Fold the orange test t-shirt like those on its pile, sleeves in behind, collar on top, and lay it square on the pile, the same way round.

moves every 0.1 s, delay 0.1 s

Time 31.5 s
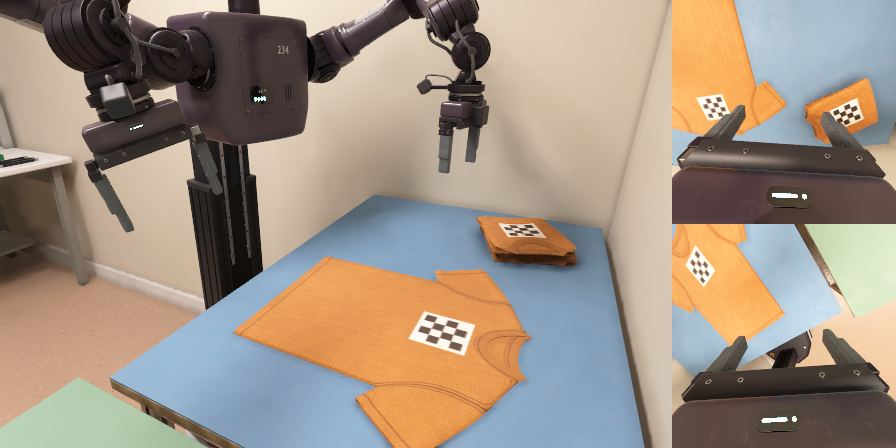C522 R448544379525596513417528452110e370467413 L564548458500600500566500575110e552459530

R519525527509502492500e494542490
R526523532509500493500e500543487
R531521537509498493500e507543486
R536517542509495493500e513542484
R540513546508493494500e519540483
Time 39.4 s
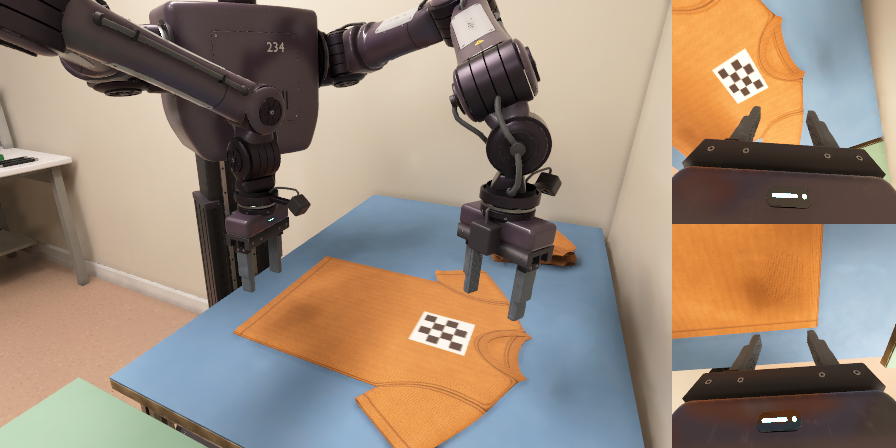C522 R469586407500600500454500411066e425481361 L555575369500600500544500410066e554477441

R500509504 L500519496500528500500e494518490
R499510504500500500497 L500519497500528499497e494520490
R499510504 L500520497500527499500e492518490
R500509504 L500520497499527500500e493517492
R500508503 L500519498499526500500e493517493
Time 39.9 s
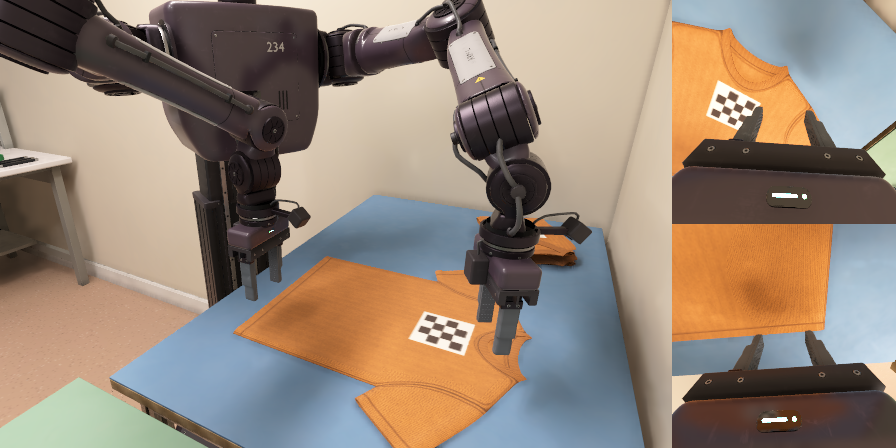C522 R469592409500600500454500411060e428485361 L555586367500600500493501400060e552486436

R500507503500500500496 L500518498500523500496e493519492
R499505503 L499515499500519500500
R499504503 L499511500500515500500
R499502502 L500507501499510500500e497510498
L499505502499506500500e499511499
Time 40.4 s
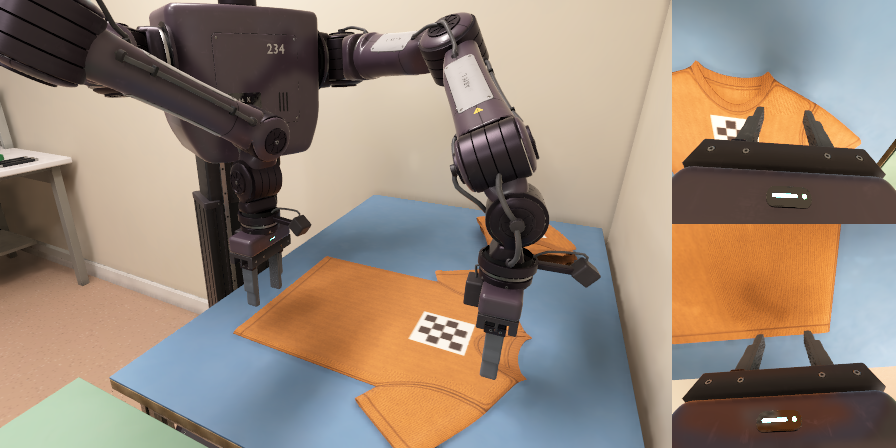C522 R469596410500600500454500411056e430488361 L555595365500600500457500410056e549492434

R500501501 Le498506498
hold
hold
hold
L500499501
hold
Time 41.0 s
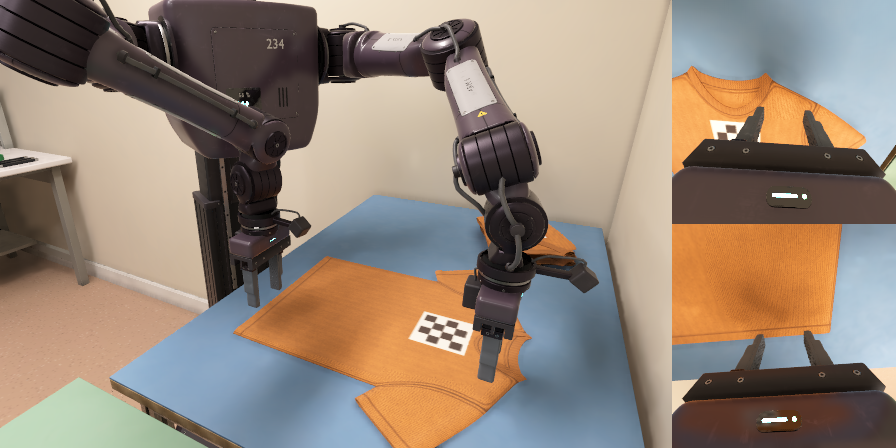C522 R469596410500600500454500411056e430488361 L555596365500600500454500411056e550494434

R500501501 L499501502
R500504501e498509499 L499504501
R500508501e496515498 L500508501
R499510501e497515498 L499509501
R499510501 L499509501
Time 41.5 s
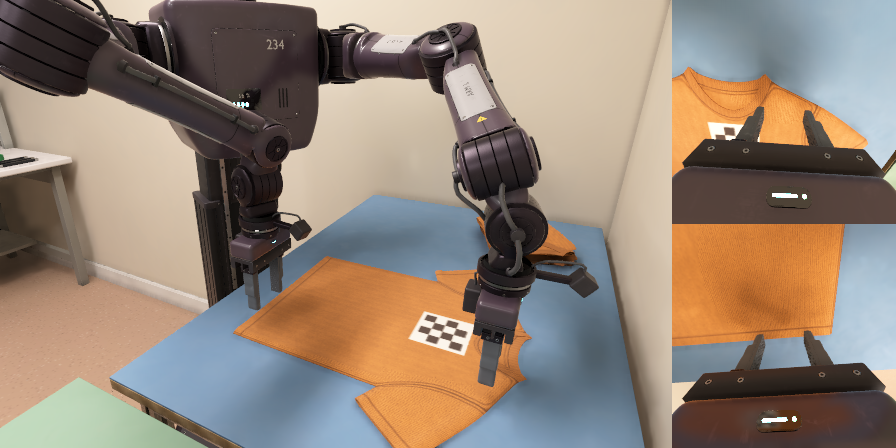C522 R469598410500600500454500411056e430492361 L555598365500600500454500411056e549496434

R500509501 L500509501
R500508502 L500508501
R500506501 L500506501
R500504500 L499504502501500499500
R499502501 L499502502
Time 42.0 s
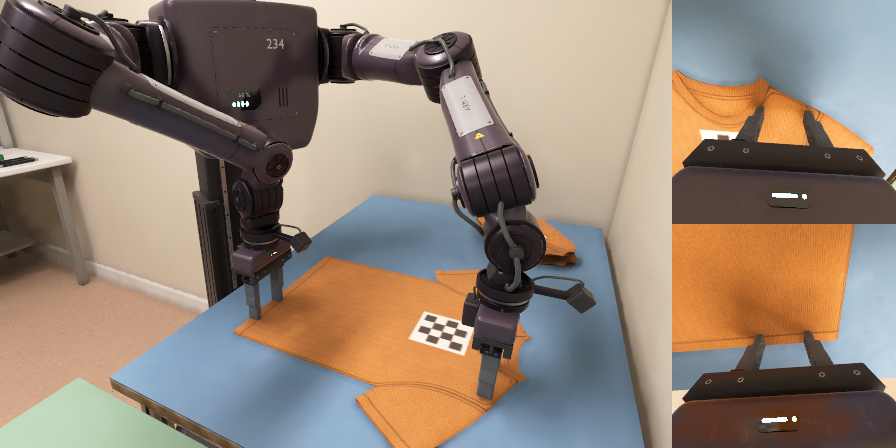C522 R469603410500600500454500411056e430496361 L555603365500600500454500411056e547499433

R499501501 L499500501500500500500
hold
R500500501499501500500
hold
R499500501500500500500
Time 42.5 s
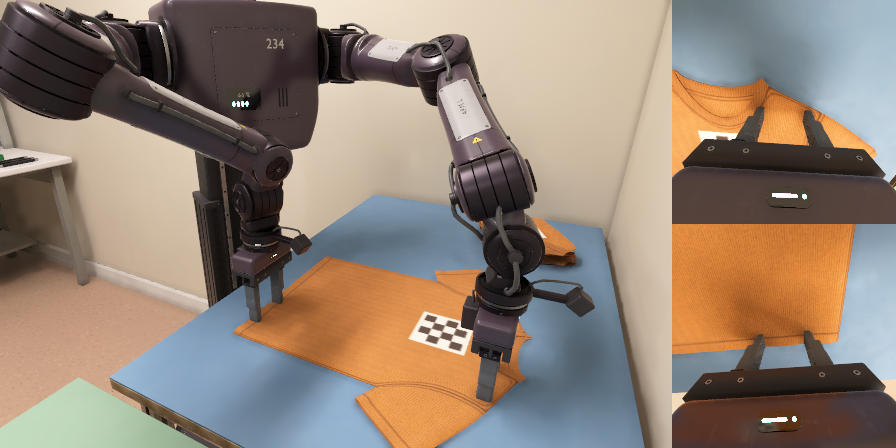C522 R469604410500600500453500411056e430496361 L555604365500600500454500411056e546500432

hold
hold
L499499503
hold
hold
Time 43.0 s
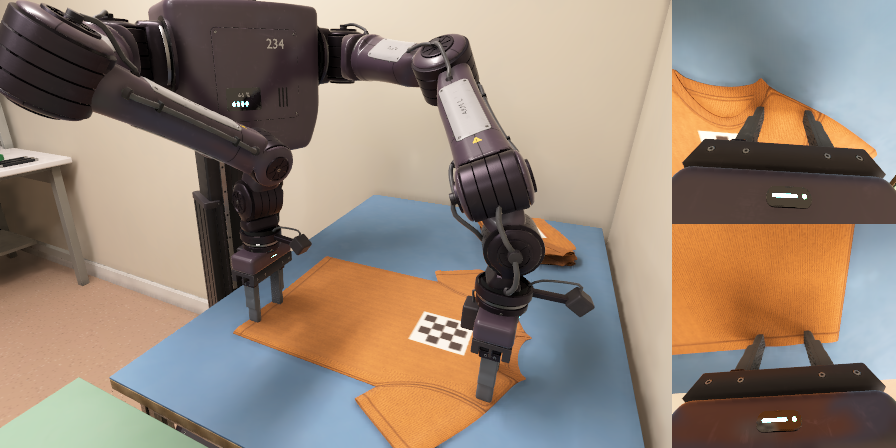C522 R469604410500600500453500411056e430496361 L555604365500600500454500411056e546500432

hold
R500501501e496507499 L499500502
R500501501500500500493e495508499 L499501502500500500493
R499501501e497504499
Re499504501
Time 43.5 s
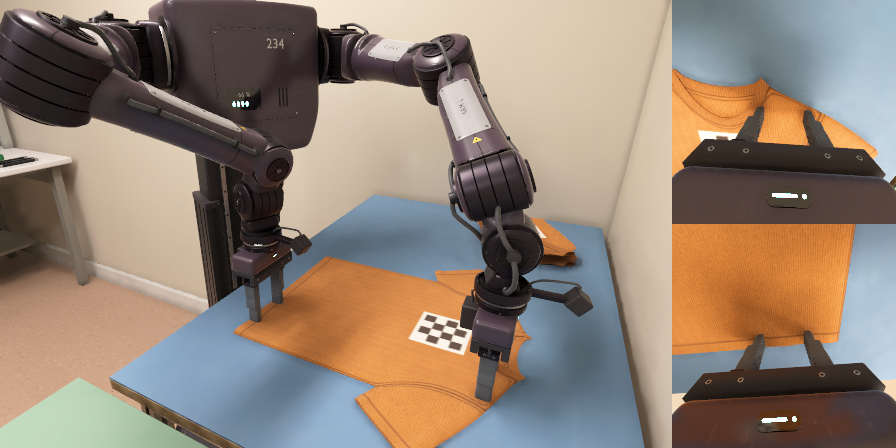C522 R469604410500600500454500411056e429498360 L555604365500600500454500411056e546500432

R500501501500500500504
hold
hold
R500501500500500500497 L500500502500500500497
hold
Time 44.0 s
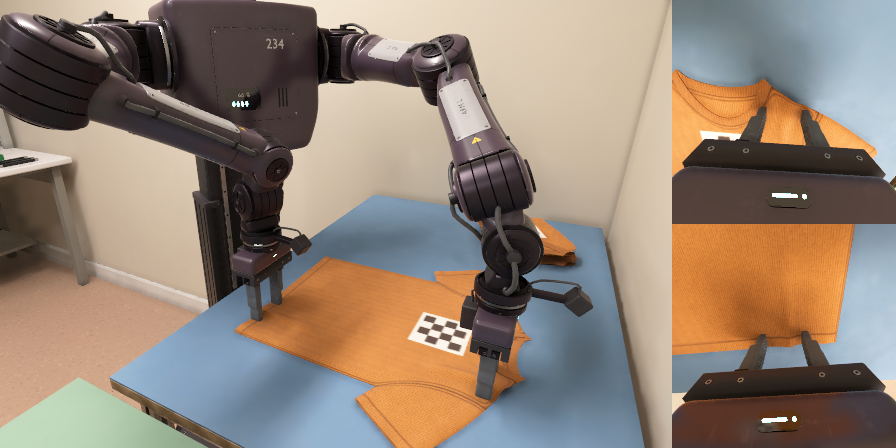C522 R469604410500600500454500411049e429499360 L555604365500600500454500411049e546500432

R499501500499500500496
hold
hold
hold
R500501501500500500494 L499500502500500500494
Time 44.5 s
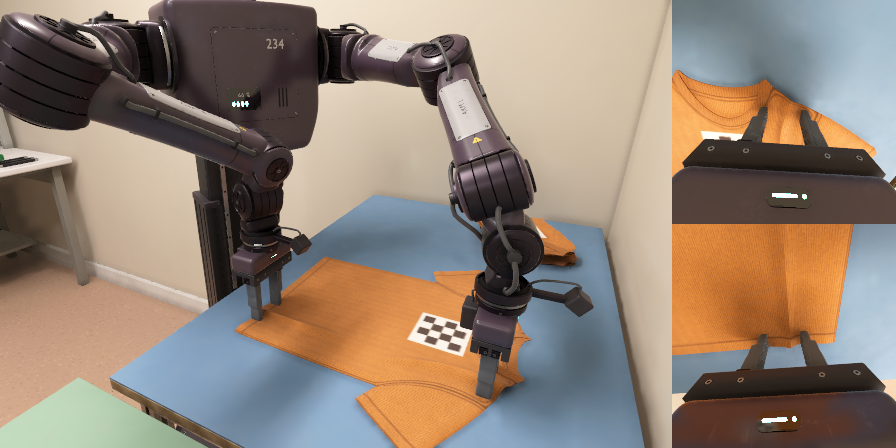C522 R469604410500600500454500411046e429499360 L555604365500600500454500411046e546500432

hold
hold
L500500502500500500490
R500501500500500500497 L500500501500500500496
R500501500500500500497 L499500501500500500505
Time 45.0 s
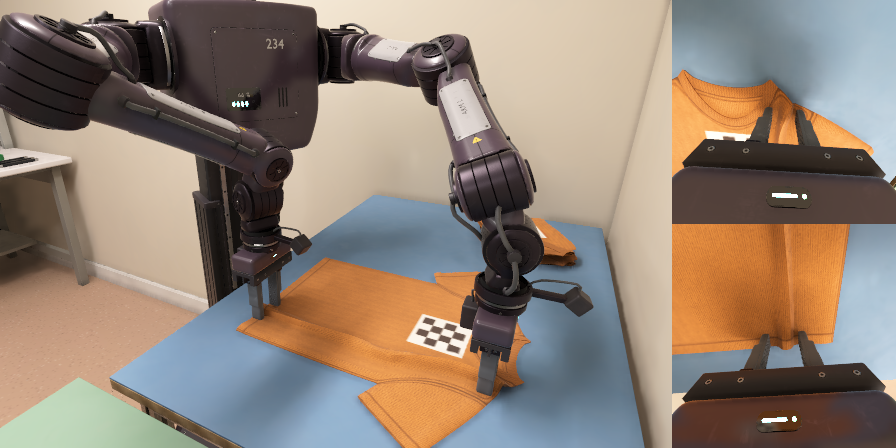C522 R469604410500600500454500411038e429499360 L555604365500600501454501411033e546500432

hold
hold
R500501501499500500494 L499500502499500500494
hold
L500500502500500500500
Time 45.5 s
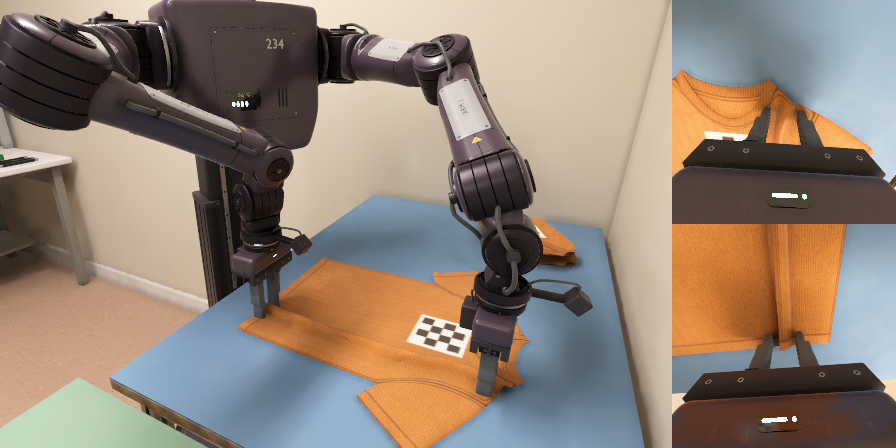C522 R469604410500600500454500411031e429499360 L555604365500600500454500411037e547500432

hold
R499501500
hold
R499501500500500500496 L500500501500500500496
hold
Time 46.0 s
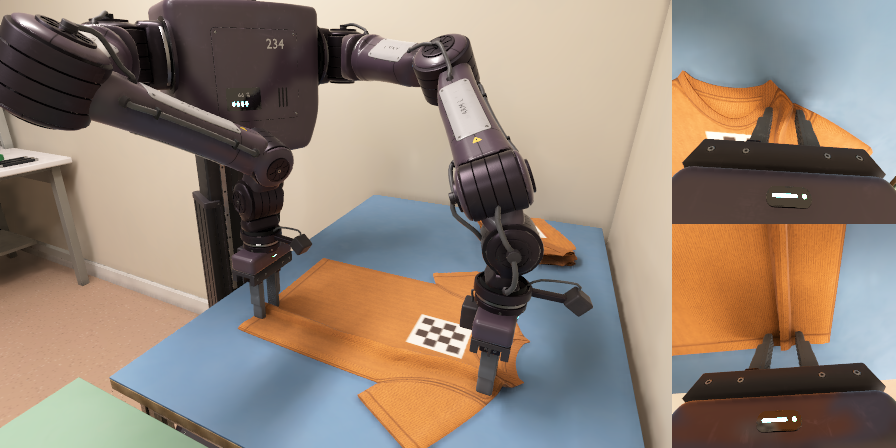C522 R469604410500600500454500411031e429499360 L555604365500600500454500411028e547500432

hold
hold
R500501501
hold
R500501501500500500495 L499500502500500500495
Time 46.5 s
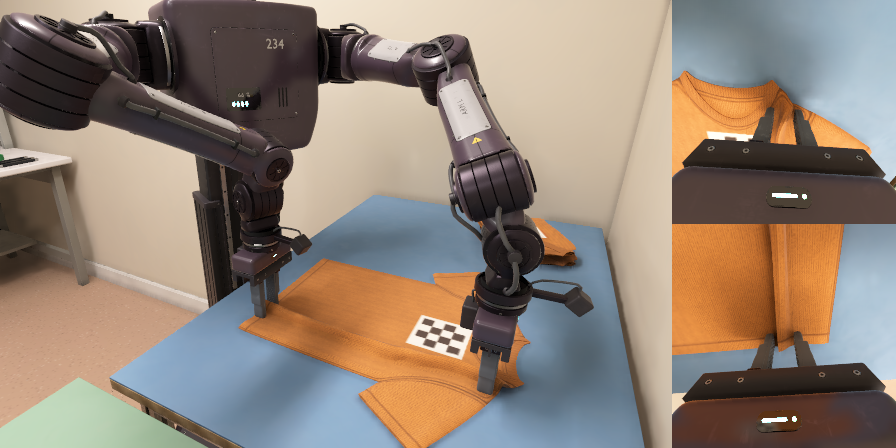C522 R469604410500600500454500411027e429499360 L555604365500600501454500411028e546500432

hold
hold
hold
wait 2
R499501500500500500496 L499500501499500500495
hold
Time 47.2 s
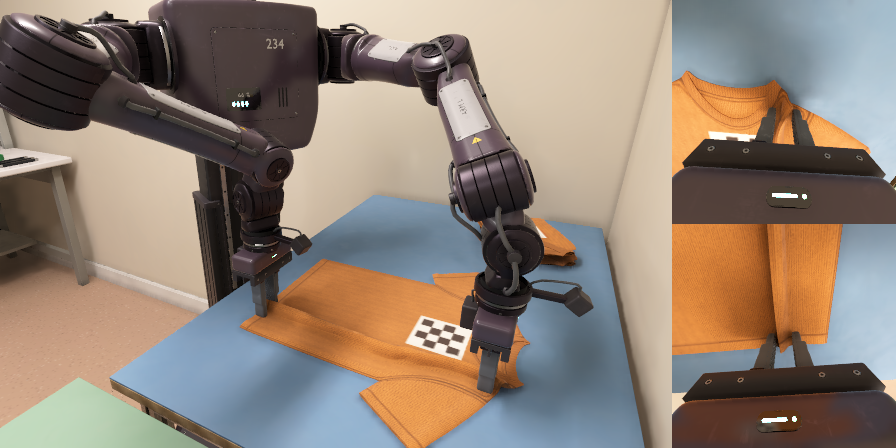C522 R469604410500600500454500411023e429499360 L555604365500600501454501411023e546500432

L500500502500500500500
hold
hold
hold
R500501501499500500495 L500500502500500500496
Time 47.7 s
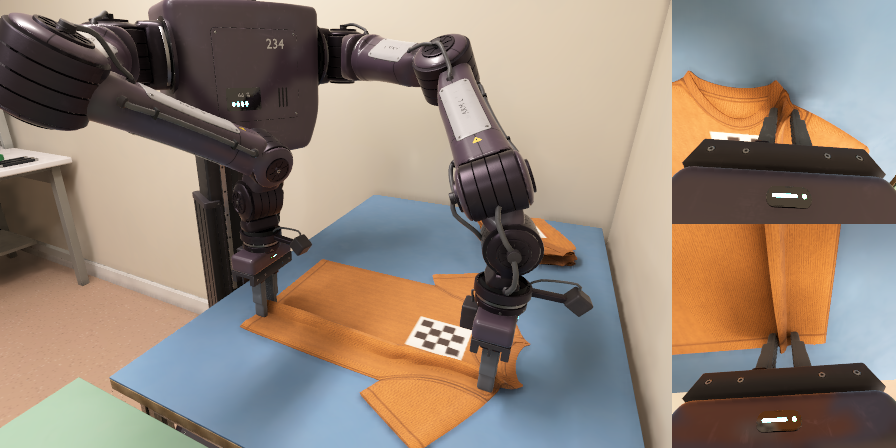C522 R469604410500600500454500411019e429499360 L555604365500600500454500411018e547500432

hold
hold
hold
hold
hold
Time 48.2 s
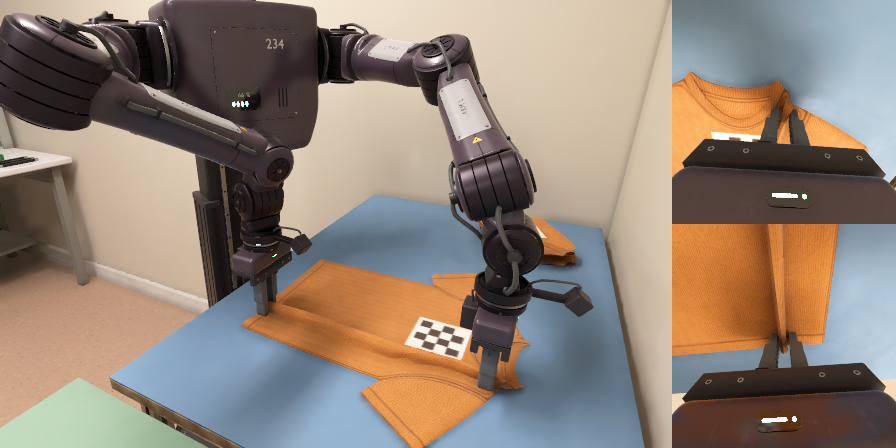C522 R469604410500600499454499411014e429499361 L555604365500600500454500411014e547500432

R500501500500500500493 L499500501500500500493
hold
hold
hold
hold
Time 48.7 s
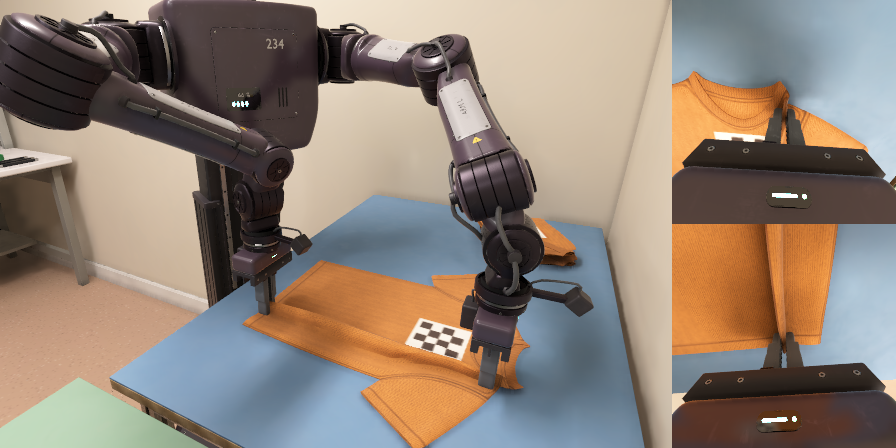C522 R469604410500600500454500411006e429499360 L555604365500600501454501411006e546500432

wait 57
R500500500500501499500 L499499502499500500500
R500498500 L499497502
R500494501 L501494502499500500500
R501490501499500500500 L501490503499500500500
R501487502499499501500 L501486505499500500495
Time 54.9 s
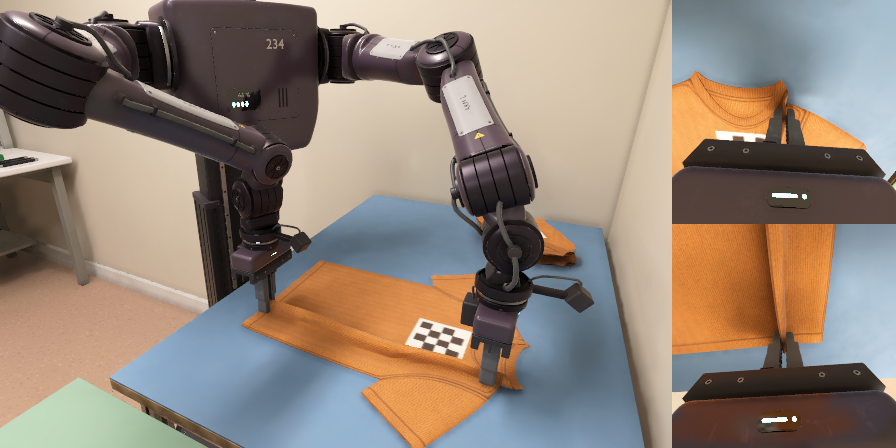C522 R469602410501600500453500412006e428498360 L555602365500600499454500411006e548499433

R501484502499499501500 L502484505499499501500
R501483502 L502483504499499501500
R501484502499499500500 L502483505499499500500
R501485501498499501500 L501483504499499500500
R500486502e506488502 L501486504
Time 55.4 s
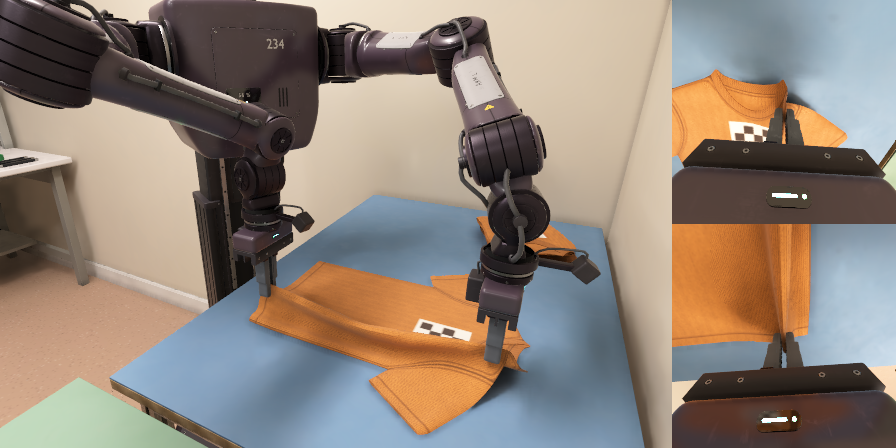C522 R470594411500600498455498411006e429494360 L557594367499600497455497411004e553493437

R500490501 L501490503
R500494501 L500494502499500500500
R500497501 L500497502
L500498501
hold
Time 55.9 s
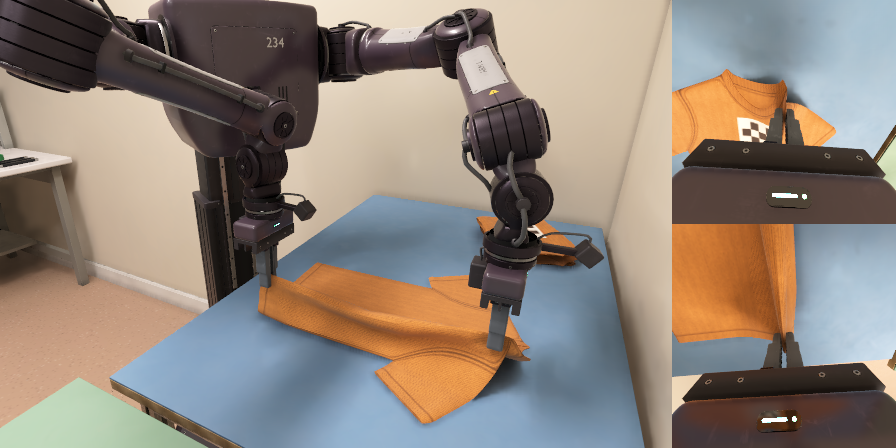C522 R471590411499600497455497411006e431490361 L557590368499600496455496411004e556490439

hold
hold
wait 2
R499498501500499500500 L499498502500499501500
R499497500 L500496502
R499495499499498500500 L501494502500499501500
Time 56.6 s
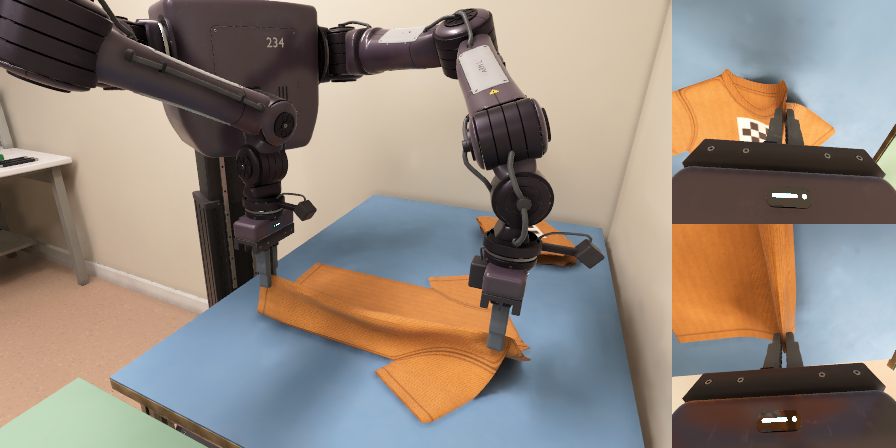C522 R471590411499600497455497411006e431490361 L557590368499600497456496410004e556490440

R499493497498498501500 L502492503499498501500
R499490496498498501500 L503490504499497500500
R500488495498497501500 L504488504498497500500
R500486492498496501500 L505485505498496501500
R500484491498495501500e496479502 L506483505498496501500
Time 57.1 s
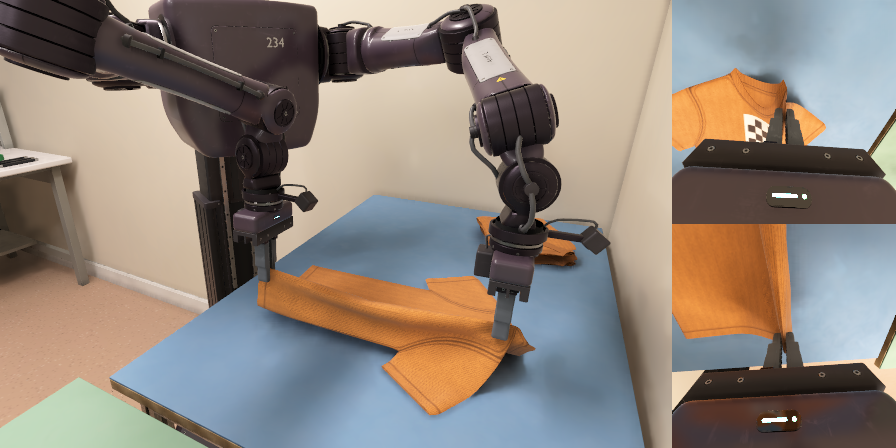C522 R471585409498600494459494409006e431486361 L559585369498600495459494409004e559488443

R501482489497495501500e499472505 L506482505497495501500
R501481488497495501500e497475505 L507481506497494501500
R501481488497495501500e495480504 L508480506497494502500
R501481487496494501500e496478506 L508482506497494502500
R502481486496494501500e496474508 L508481505496494501500
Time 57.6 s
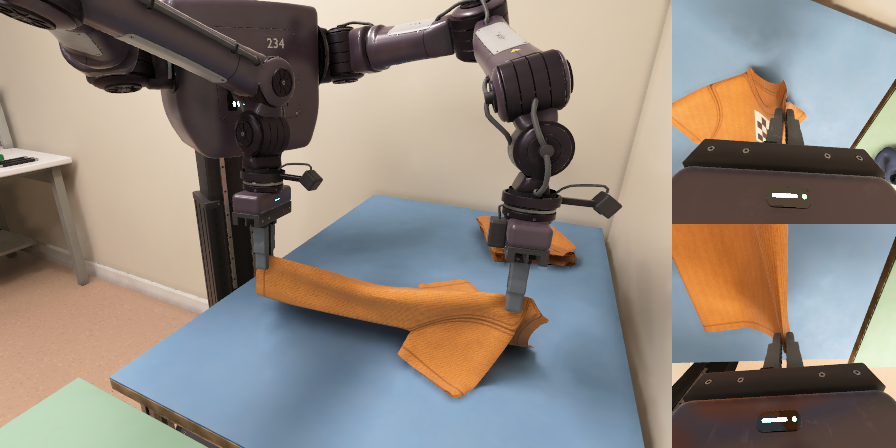C522 R471576402497599489468488406006e429474363 L563576371496599489469488406004e564483450

R503481486496494501500e496476508 L508481505496494501500
R503481486496494501500e496477509 L509481506496494501500
R504481485496494501500e496476511 L509481506496494501500
R505481483496493501500e495479510 L509481506496493501500
R505481482496493501500 L509481506496493500500
